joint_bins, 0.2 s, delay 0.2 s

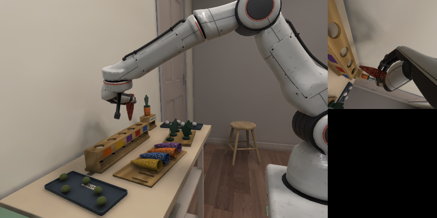R joints -16 26 91 -106 72 19, 756 -70 985, 3 -93 -38, 100 1 6, 31, tips 22 40 176, 34 91 178, 9 93 177, -15 61 79, -31 59 72. Torso joints 356. Base. Camera 227 621 1103, 44 -88 -19, -90 -44 -4

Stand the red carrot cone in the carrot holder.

128 128 130 126 126 128 30 128 128 128 128 128 128 128 128 128 128 128 128 128 128 128 128 128 128 128
